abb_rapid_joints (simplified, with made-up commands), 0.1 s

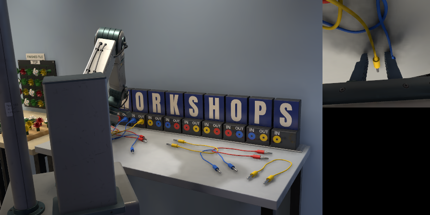R joints 31 47 15 91 15 59 -134, 563 -102 897, -11 45 -88, -97 -25 -1, 30. Torso joints 544. Base. Camera -926 19 1371, 94 -26 -23, -28 -96 -5
MoveAbsJ [31.0,47.3,14.5,91.5,14.6,58.6,-133.7], v10, fine, tool0;
g_MoveTo 30.0;
Set_torso [543.8];
Set_base [0.0,0.0,0.0];

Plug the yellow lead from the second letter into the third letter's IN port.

MoveAbsJ [30.0,47.2,14.8,92.1,14.9,57.7,-132.8], v80, fine, tool0;
